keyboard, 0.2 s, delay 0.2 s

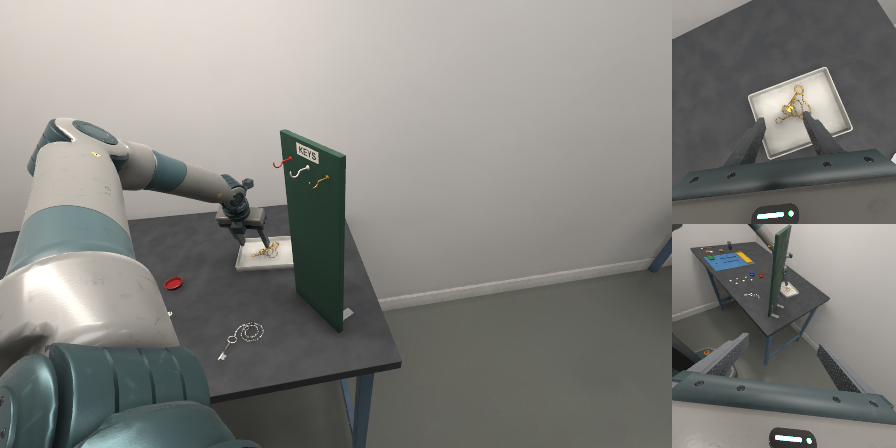R 441 230 296, -60 63 49, 59 -7 81, 128. L -262 623 806, 5 92 39, 99 0 -12, 70. Camera 1541, 0 57 82, 100 0 0

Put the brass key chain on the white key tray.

R> w1 L> r11 s5
